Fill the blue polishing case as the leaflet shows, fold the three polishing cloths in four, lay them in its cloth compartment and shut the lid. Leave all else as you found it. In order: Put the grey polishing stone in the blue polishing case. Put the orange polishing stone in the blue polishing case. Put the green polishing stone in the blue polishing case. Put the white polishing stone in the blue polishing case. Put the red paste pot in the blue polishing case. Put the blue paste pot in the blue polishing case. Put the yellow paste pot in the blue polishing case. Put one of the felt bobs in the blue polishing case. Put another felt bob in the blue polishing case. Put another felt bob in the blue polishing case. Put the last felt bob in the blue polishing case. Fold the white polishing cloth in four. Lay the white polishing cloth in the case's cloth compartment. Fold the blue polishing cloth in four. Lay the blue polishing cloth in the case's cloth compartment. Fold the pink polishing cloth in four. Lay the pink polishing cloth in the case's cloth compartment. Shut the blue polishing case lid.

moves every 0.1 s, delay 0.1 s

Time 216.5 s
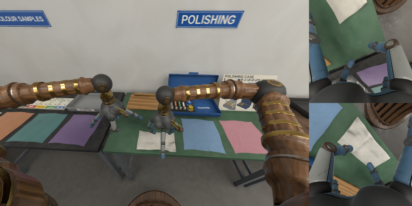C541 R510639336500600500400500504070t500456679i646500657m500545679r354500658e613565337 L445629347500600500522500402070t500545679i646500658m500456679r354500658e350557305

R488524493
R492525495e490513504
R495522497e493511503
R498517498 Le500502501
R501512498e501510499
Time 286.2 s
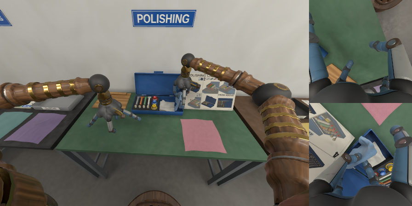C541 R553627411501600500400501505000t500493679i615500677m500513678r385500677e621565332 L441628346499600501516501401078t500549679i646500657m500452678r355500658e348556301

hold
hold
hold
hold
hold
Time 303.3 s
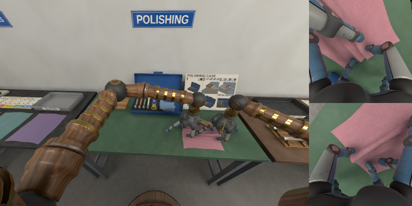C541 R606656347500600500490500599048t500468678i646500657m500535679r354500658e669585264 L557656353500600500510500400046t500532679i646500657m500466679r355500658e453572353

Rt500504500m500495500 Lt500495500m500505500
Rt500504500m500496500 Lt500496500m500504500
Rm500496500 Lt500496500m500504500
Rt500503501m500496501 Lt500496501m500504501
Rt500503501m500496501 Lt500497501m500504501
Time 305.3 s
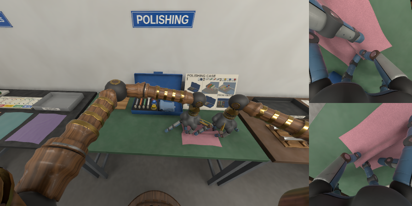C541 R606656347500600501490499599000t500489681i645500658m501509681r355500659e669585264 L557656353500600500510500400000t500508679i643500660m500488679r357500660e454572353

Rt500526483i492500506m499466476r508500507 Li492500506m500531479r508500507
Rt500525484i492500506r507500506 Li492500506r508500506
Ri492500506r506500504 Li492500506r508500506
Ri492500505r505500504 Li492500505
Ri492500505r505500503 Li492500505r501500501
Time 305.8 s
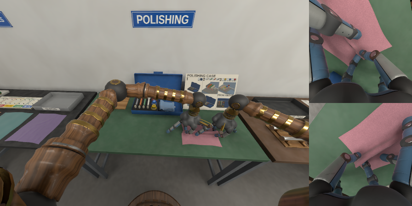C541 R606656347500600501490499599000t500490681i635500666m500508680r368500669e669585264 L557656353500600500510500400000t500507679i632500668m500488679r370500670e454572353

Ri492500505r506500504 Li492500505
Ri492500505 Li492500505r501500500
Ri492500505r505500503
Ri491500504r502500501 Lr502500501
Ri492500504r502500501 Lr506500503
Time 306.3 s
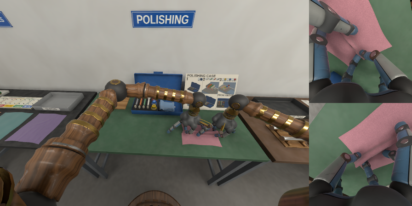C541 R606656347500600501490499599000t500490681i621500674m500508680r375500673e669585264 L557656353500600500510500400000t500507679i621500675m500488679r372500671e454572353

R499502499r502500501 L499501500
R499497499 L499496500r505500503
R499490500r502500501 L499490500r505500503
R499481501500500499500r502500501 L499481500
R499475501e500483507 L498475501500499500500r502500501
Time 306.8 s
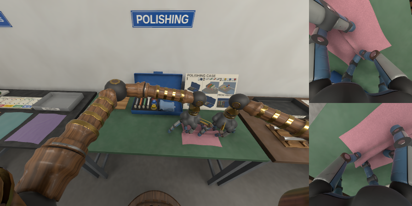C541 R605652347500600500490500599000t500490681i616500677m500508681r378500675e669582264 L557652353500600500510500400000t500508679i621500676m500488679r380500676e453570353

R499474502r502500501e501489504 L498474502e500486500
R499474504499500500500e499486509 L499475504e501486500
R500476506 L500475506e502487499
R500476508r501500500 L499476508499500500500r501500500e502489499
R499476508 L499476509
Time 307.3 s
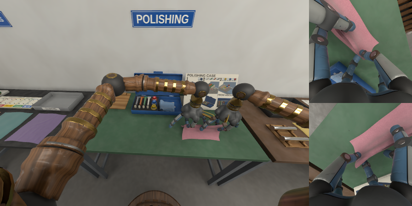C541 R606638350500600499490501599000t500490681i616500677m500508681r379500675e669573268 L557638356500600500511500401000t500508679i621500676m500488679r381500676e452561353

R499475509r502500501 L499475509r501500500
R499477509r503500501 L499477508r502500501
R499477509e497486510 L500476508r503500501e504495499
R499478508r502500501 L500478508e504490499
R499481506r502500501 L499481507e505488499
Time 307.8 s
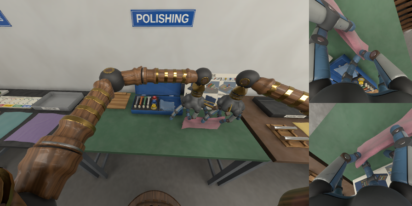C541 R606625355500600499490501599000t500490681i616500677m501508681r383500677e667566272 L557625361500600499510499401000t500508679i621500676m500488679r385500677e453557352

R500485505 L499485505501500500500e504492499
R499490503r501500500 L499490503e504497499
R499494501 L499494501e503498499
R499497500
L499499499
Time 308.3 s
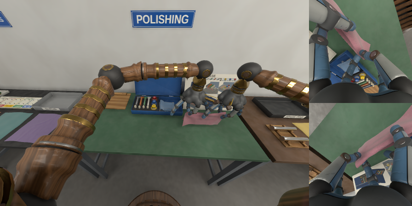C541 R606620357500600499490501599000t500490681i616500677m501508681r385500677e666563274 L557620363500600500511500401000t500508679i621500676m500488679r385500677e453553352

hold
hold
hold
hold
hold
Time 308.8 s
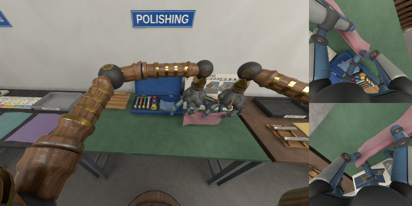C541 R606620357500600499490501599000t500490681i616500677m501508681r385500677e666563274 L557620363500600500510500401000t500508679i621500676m500488679r385500677e453553352

hold
hold
hold
hold
hold
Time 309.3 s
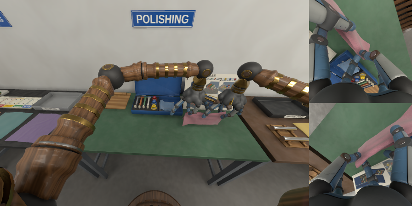C541 R606620357500600499490501599000t500490681i616500677m501508681r385500677e666563274 L557620363500600500510500401000t500508679i621500676m500488679r385500677e453553352

hold
hold
hold
hold
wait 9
R499504497 L499504497
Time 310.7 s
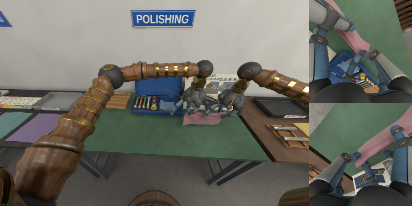C541 R606620357500600499490501599000t500490681i616500677m501508681r385500677e666563274 L557620363500600500510500401000t500508679i621500676m500488679r385500677e453553352

R499510494 L499510494
R499514492 L499515492
R499517490501500500500 L498517490
R499518487 L498517488
R499517485 L498517486e500509501
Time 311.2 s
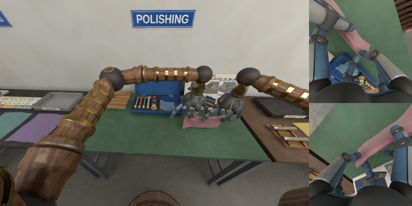C541 R606628354500600500490500599000t500490681i616500677m501508681r385500677e668569270 L557628360500600500510500401000t500508679i621500676m500488679r385500677e453558352

R498515485 L498516485e499508501
R498514484 L498515484e502507500
R499515483 L498514483
R499514482e503509487 L498513482
R499512482 L498512482
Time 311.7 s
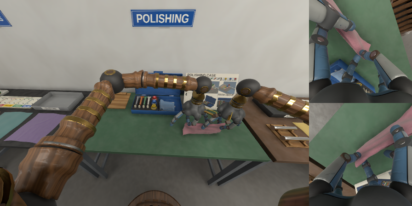C541 R606636346500600500490500599000t500490681i616500677m501508681r385500677e670573263 L557636351500600500511500401000t500508679i621500676m500488679r385500677e452560353

R498513482 L498515482
R498514483 L499515483
R498514483 L499513483
R498513482 L498513482
R499512482 L498513482
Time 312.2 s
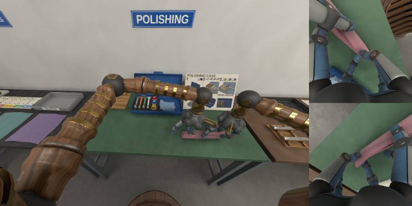C541 R605645336500600500490500599000t500490681i616500677m501508681r385500677e671579255 L556645342500600500511500401000t500508679i621500676m500488679r385500677e453566353

R498512481 L498512481
R498510481 L498511480
R498508481e501503486 L498508481e504504500
R498506483 L498506482e504501500
R499504486 L498504486
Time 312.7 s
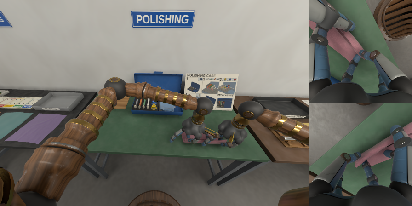C541 R605651326500600500490500599000t500490681i616500677m501508681r385500677e672583246 L556651332500600500511500401000t500508679i621500676m500488679r385500677e454569353

R499502490 L499502490
R499500495 L499500495
hold
R499499499
L499499499
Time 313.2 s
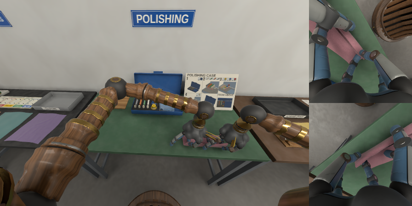C541 R605652323500600500490500599000t500490681i616500677m501508681r385500677e672583244 L555652329500600500510500401000t500508679i621500676m500488679r385500677e455569353

Rt500525484m499467477 L499499498m500530479r499500500
R499498497t500519488i508500496m499475483r492500496 L499499497t500484490i506500496m500523485r492500496
R499498495t500510494i519500489m499489492r480500489 L499498495t500495496i514500491m500511494r483500491
R499498494t500497498i522500486m499505498r481500489 L499498494t500508499i522500485m500496499r478500486
R499498494t500501498i516500489m499500498r480500487 L499498494t500504499i519500486m500500499r480500486
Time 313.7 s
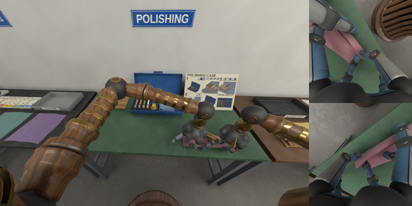C541 R605652322500600500490500599000t500490679i632500668m500510680r368500668e672583242 L555651328500600500510500401001t500510679i634500667m500489678r369500669e455569353

R499498494t500495499i512500491m499505499r486500489 L498498494t500509500i512500490m500493501r485500489
R499498494t500497500m500504500 L498498493t500504500m500496501
R499497493t500492500i506500496m500509500 L499498493t500508500i505500496m500491500r496500497
R499496492t500497500m500503500 L499497492t500502500i503500497m500497500
R498494490t500493500m500507500 L499495490t500506500i503500497m500493500
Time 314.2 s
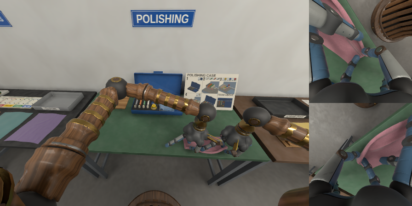C541 R605650318500600500490500599015t500483678i646500658m500517678r354500658e672582239 L555650324500600500511500401020t500520679i645500659m500481678r354500658e456569353

R498492489t500497500m500503500 L498492489t500503500m500496500
R499487490t500492501m500509501 L498487490t500508500m500492500
R499483492t500497501m500504501e501487496 L499482492t500503500m500497500e502489501
R499479495t500493500m500508500 L499478495t500507501m500493501e503486499
R499477498t500498500m500502500 L497477498t500503500m500496500e498486500
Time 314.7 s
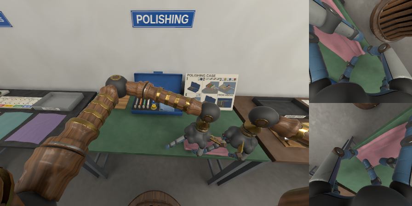C541 R604642314500600501490499599032t500474679i646500658m500525679r354500657e673577236 L555642320500600500511500401037t500529679i646500657m500472679r354500658e456564353

R503477504t500493500m500507500 L489485500t500508500m500491500
R506479509500499500500t500490500m500511500 L480491502t500511500m500488500
R502484512500495500500t500485500m500516500 L469494503t500515500m500484500
R497487513500491500500t500487500m500514501 L461493504t500514500m500485500
R494492510500488500500 L458493504e458494501
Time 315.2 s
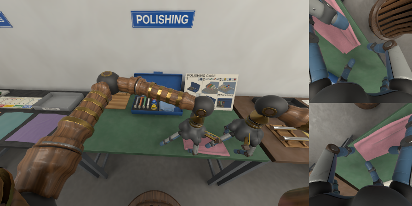C541 R606634319500600501482499598062t500459679i646500658m500540679r354500657e673572240 L542638322500600500510500401069t500545679i646500657m500456678r354500658e443562354

R492496506500486499500m500504500 L458492504e458493499
R491498504500485499500 L459491504t500501500e460495497
R490499504500485500500 L459492504e459495495
R490499505500485500500 L458492505
R489499505500485500500 L458492505
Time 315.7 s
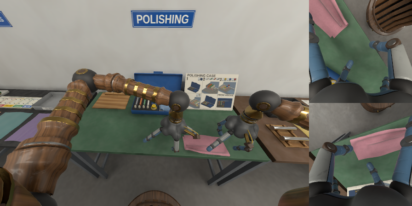C541 R601632323500600500455500589069t500455679i646500658m500544679r354500657e673571248 L520633324501600500510500401078t500549679i646500657m500451678r354500658e419558351

R488499505500485500500 L458492505
R488500505500485500500e498499516 L458493505e457496487
R489499505500485500500 L459494506e457496485
R489499505500484500500 L459495508e457497482
R488500504500484500500 L459497510
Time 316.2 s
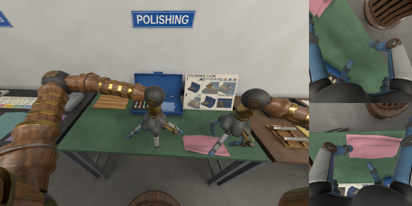C541 R596633326500600500430500572069t500455679i646500658m500544679r354500657e672571256 L497630328501600500510500401078t500549679i646500657m500451678r354500658e394557343

R488499504500485500500 L460498512
R488499505500485500500 L460499512
R489500505500485500500 L460499513
R488500505500485500500 L460499513e464500474
R488499505500485500500 L460499513e464499472
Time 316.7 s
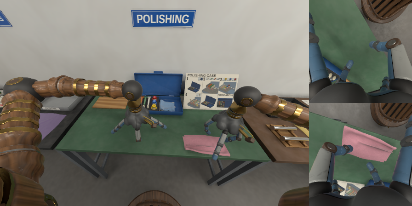C541 R590633329500600499412500548069t500455679i646500658m500544679r354500657e670572264 L475629335501600500510500401078t500549679i646500657m500451678r354500658e371559329

R489499505501485500500 L460499513e466501471
R489500505501485500500 L459499513
R488499505500485500500 L460498513
R489499505500485500500 L461499512
R490500504500486500500e495497514 L464499511
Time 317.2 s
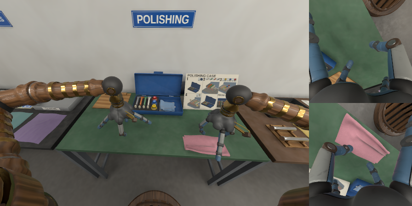C541 R584633332500600500402500520069t500455679i646500658m500544679r354500657e668573272 L453629343501600500510500401078t500549679i646500657m500451678r354500658e354561311

R491500503500488500500 L468499510
R493499502500491500500 L475499507
R495500502500493500500 L482500505
L491499503
hold
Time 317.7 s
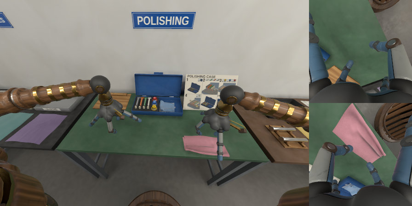C541 R581635334500600499400500504069t500455679i646500658m500544679r354500657e667574277 L441631347500600500510500401078t500549679i646500657m500451678r354500658e347563302

L500499499
hold
hold
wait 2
L501499499
hold
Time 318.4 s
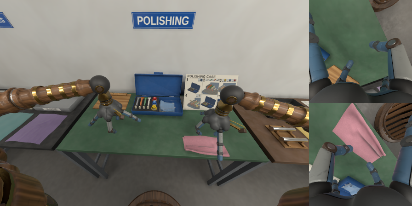C541 R581635334500600499400500504069t500455679i646500658m500544679r354500657e667574276 L441630347500600500510500401078t500549679i646500657m500451678r354500658e347563303

hold
hold
R497500498501504500500t500506500m500494500
R495501498501508500500t500512500m500489500
R494502498500512500500t500512500m500488500
R492503497500515500500t500504498m500495498r501500501
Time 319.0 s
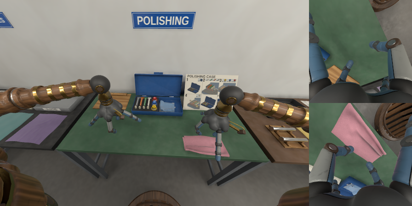C541 R579636334500600500401500516050t500466679i646500658m500535679r354500657e666574278 L441630347500600500510500401078t500549679i646500657m500451678r354500658e347563303

R491504497500516500500t500510496i497500503m500485494r505500505 L500500499
R492504497500517500500t500501500i500500499m500498500r499500500
R492503497500517500500t500507498i498500501m500490497r503500502
R491503497500516500500t500512494i494500505m500484492r504500503e496501509
R491504497500516500500t500499501i502500499m500501501r498500498e496501509
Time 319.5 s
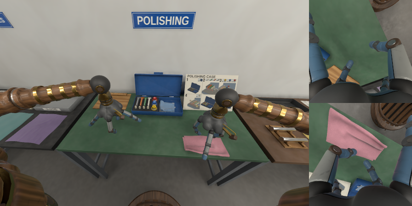C541 R575638333500600500410500544032t500473676i643500659m500525676r359500662e664576282 L441631347500600500510500401078t500549679i646500657m500451678r354500658e347563303

R492504497500516500500t500493504m500510505r497500497e496502508
R492503497500516500500e496503508
R492503497501516500500i501500499e497503507
R492504497501516500500
R492503497500516501500r494500495
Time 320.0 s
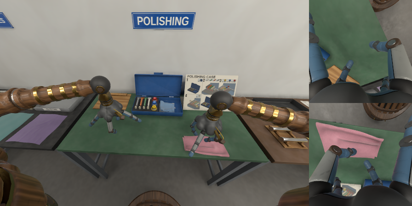C541 R570640332501600500428500570041t500470679i645500658m500530678r363500665e663577285 L442631347500600500510500401078t500549679i646500657m500451678r354500658e347563303

R491503497500516501500i502500498
R491504497500517500500
R492504498500517500500r495500496
R492503498500516500500r495500496
R492503497500516500500r495500496
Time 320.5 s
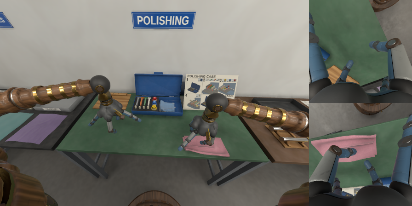C541 R566642331500600500455500589042t500470679i644500659m500531679r359500662e660580289 L442630347500600500510500401078t500549679i646500657m500451678r354500658e347563303

R492504497500516500500r496500496e497503507
R492504497500516500500
R492505497501516500500r497500497
R491509498501516500500
R490513498500516501500
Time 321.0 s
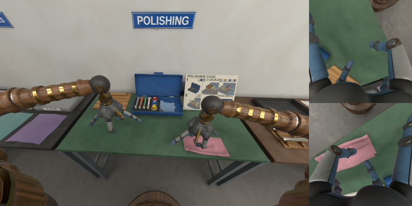C541 R561645330501600501485499599042t500470679i644500659m500531679r357500660e658583294 L442630347500600500510500401078t500549679i646500657m500451678r354500658e347563303

R492515499500513501500r496500496
R494515499500510500500
R497514499500506500500
R499512499r497500497
R500506499
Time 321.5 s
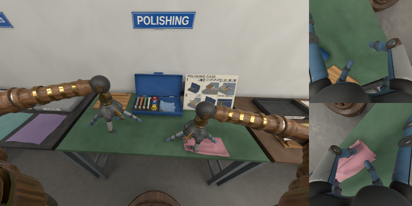C541 R558654330500600500505500600042t500470679i644500659m500531679r357500660e656589295 L442630347500600500510500401078t500549679i646500657m500451678r354500658e347563303

Rr497500497
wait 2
Rr497500497
hold
R501500499
Rr497500497
hold
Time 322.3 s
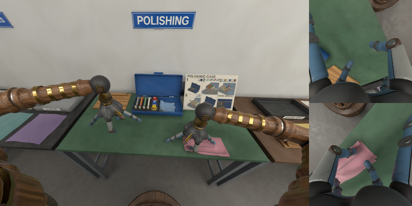C541 R558655330500600500504500600042t500470679i644500659m500531679r359500662e656590295 L442630347500600500510500401078t500549679i646500657m500451678r354500658e347563303

Rr497500497
Rr494500495
R500500500
R500503500r495500496
R500505499r497500497e501499500
R500505499
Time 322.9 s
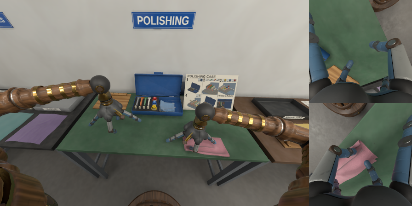C541 R558656330500600500504500600042t500470679i644500659m500531679r355500659e656590295 L442630347500600500510500401078t500549679i646500657m500451678r354500658e347563303

R500504500
R500503499
R500502499
Rt500499500
hold
hold
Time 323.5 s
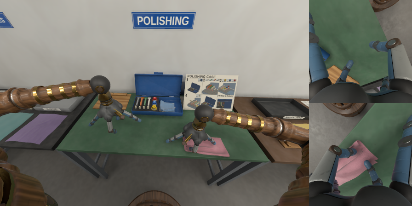C541 R558658330500600500504500600041t500470678i644500659m500530678r354500657e656590295 L442631347500600500510500401078t500549679i646500657m500451678r354500658e347563303

R500503497t500496501m501504501
R500503496t500494501m501506501
R500503495t500492501m501508501
R500503495t500491502m501507502
R500503495500500501500t500489502m501510502
R500503496t500488502m501510502
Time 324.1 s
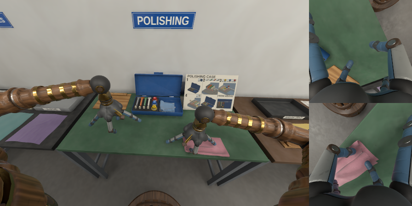C541 R558658329500600500504500600048t500466677i644500659m500534678r354500657e656591294 L442631347500600500510500401078t500549679i646500657m500451678r354500658e348563303

R500503495500500500500t500487502m501512502
R500503495t500487503m501513503
R500503496t500487503m500514502
R500503496t500485503m500515502
R500503495m500515502
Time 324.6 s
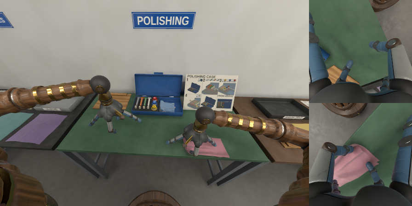C541 R558658327500600501505499600067t500457678i644500659m500543678r354500657e656591293 L442631347500600500510500401078t500549679i646500657m500451678r354500658e348563303

Rt500487502
R500504497t500501500i501500499m500497499r501500501
Rt500512497i498500502m500483495r507500506
R500503498t500519494i494500505m500473491
Rt500518494i492500507m500475491r508500506
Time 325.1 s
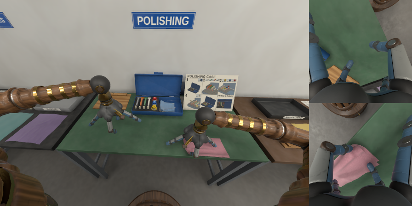C541 R558658326500600500504500600058t500461676i642500661m500538675r357500661e656591293 L442631347500600500510500401078t500549679i646500657m500451678r354500658e348563303

Rt500509497i491500507m500487496r508500506
Rt500501502i493500505m500500503r508500506
Rt500481507i511500491m500525510r491500493
hold
Rt500484505
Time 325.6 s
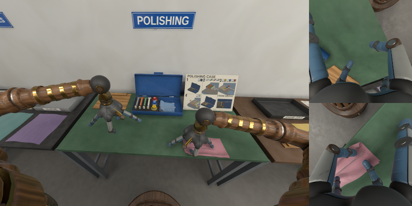C541 R557658326500600500505500600047t500466675i639500664m500533676r361500663e656591293 L442630347500600500510500401078t500549679i646500657m500451678r354500658e347563303

Rt500488503m500511503
Rt500490503m500510503
Rt500488503m500510503r499500499
Rt500488503m500511503
Rt500487503m500513503
Rt500487504m500514504
Rm500515504
